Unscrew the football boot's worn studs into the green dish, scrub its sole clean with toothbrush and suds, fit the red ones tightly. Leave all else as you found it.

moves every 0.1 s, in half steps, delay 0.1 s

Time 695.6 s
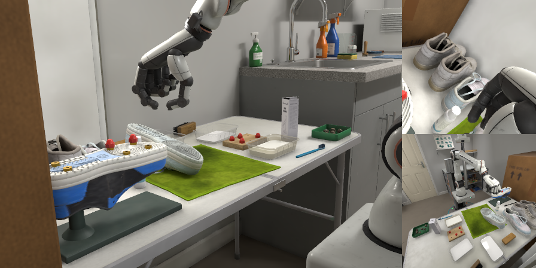C514 R480541483497600501406497535009t524545654i525589656m509562605r486557594l470555585e599460419

R557526610501490498500
R555524609501490498500
R554524611501488498500
R555524609501488498500
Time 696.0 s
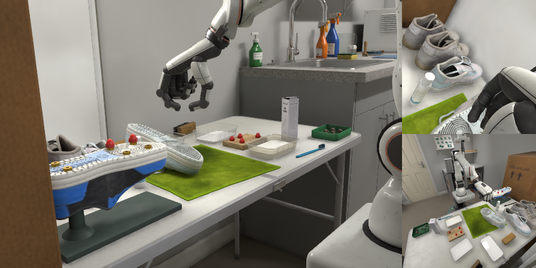C514 R492547508498600500404498527009t524545654i525589656m509562605r486557594l470555585e593461426

R557526610501490498500
R555526609503490499500
R553524608504490498500
R555524609502490497500
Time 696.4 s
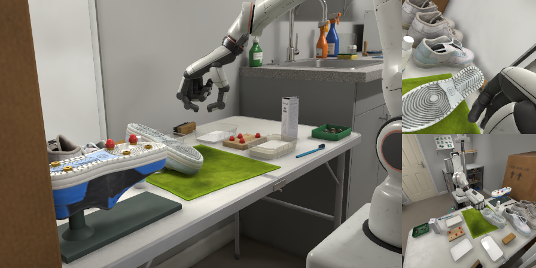C514 R504553532498600500402498519009t524545654i525589656m509562605r486557594l470555585e587464440

R555524609501490498500
R556526612501490498500
R554526611501488498500
R553524608501490498500
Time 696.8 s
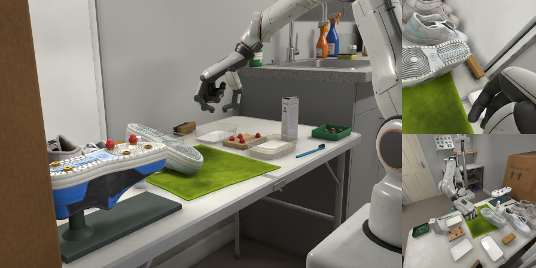C514 R516559556500600500401500511009t524545654i525589656m509562605r486557594l470555585e584472460

R554526604501490498500
R540538576
R524550548503496499500
R507548519
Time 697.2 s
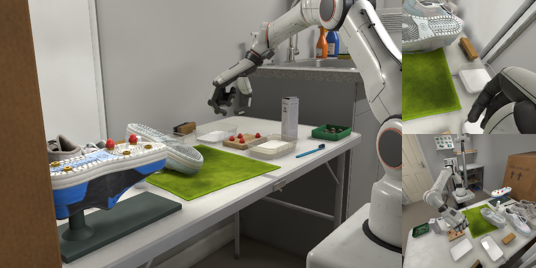C514 R526568576500600500400501504009t524545654i525589656m509562605r486557594l470555585e584488482

R501538503
R499522497
hold
hold
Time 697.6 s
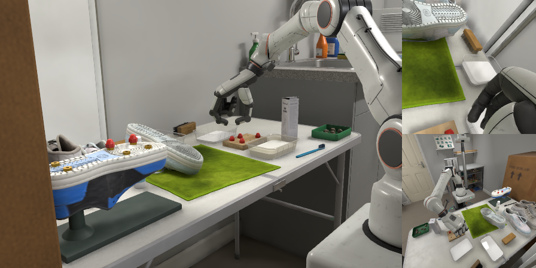C514 R527574577501600501400501503009t524545654i525589656m509562605r486557594l470555585e584489483

hold
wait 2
R500498496
R499498494
hold
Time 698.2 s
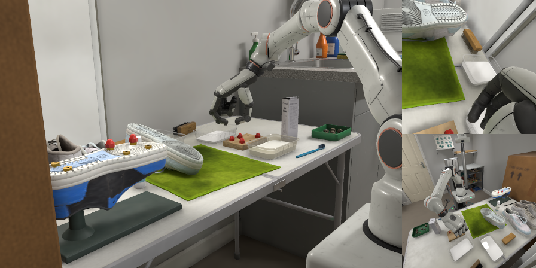C514 R527574577501600501400501504009t524545654i525589656m509562605r486557594l470555585e584488482

hold
hold
R500516493
R500536488
